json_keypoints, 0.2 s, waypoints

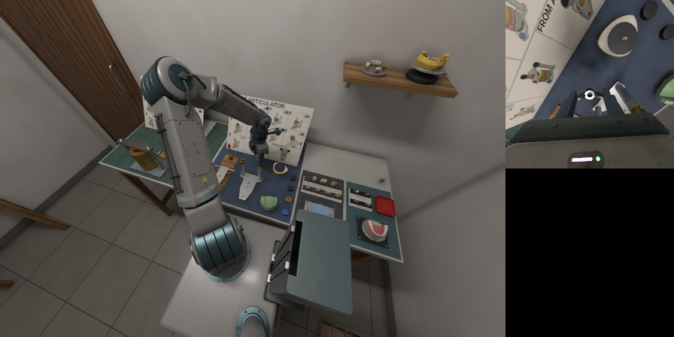R 72 -452 91, 1 0 -100, -63 78 0, 48. Base. Head -74 54. Camera -56 79 734, 17 -57 -80, -96 -28 0
{"arm": {"points": [71.3, -452.4, 210.6, 93.4, -479.1, 90.7, 50.5, -425.8, 90.5]}, "base": [0.0, 0.0, 0.000], "head": [-1.283, 0.934]}

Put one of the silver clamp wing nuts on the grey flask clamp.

{"arm": {"points": [92.9, -446.3, 256.9, 114.0, -465.8, 136.8, 72.3, -424.8, 137.0]}, "base": [0.1, 0.0, 0.000]}
